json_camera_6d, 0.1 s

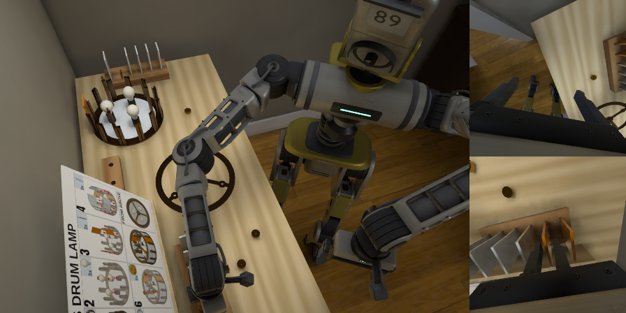R -62 345 791, -4 58 81, 36 77 -53, 22. L 250 245 725, -4 58 81, -96 -24 13, 110. Base. Camera 969, 4 -58 -81
{"right": {"position": [-0.062, 0.345, 0.791], "rotation": [0.934, -0.268, 0.237, 0.355, 0.770, -0.530], "gripper": 0.022}, "left": {"position": [0.250, 0.245, 0.725], "rotation": [-0.268, 0.779, -0.567, -0.963, -0.239, 0.128], "gripper": 0.110}, "base": [0.000, 0.000, 0.000]}

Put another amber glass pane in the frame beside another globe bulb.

{"right": {"position": [-0.062, 0.345, 0.793], "rotation": [0.934, -0.267, 0.237, 0.355, 0.770, -0.531], "gripper": 0.022}, "left": {"position": [0.250, 0.245, 0.725], "rotation": [-0.268, 0.779, -0.567, -0.963, -0.239, 0.128], "gripper": 0.110}, "base": [0.000, 0.000, 0.000]}
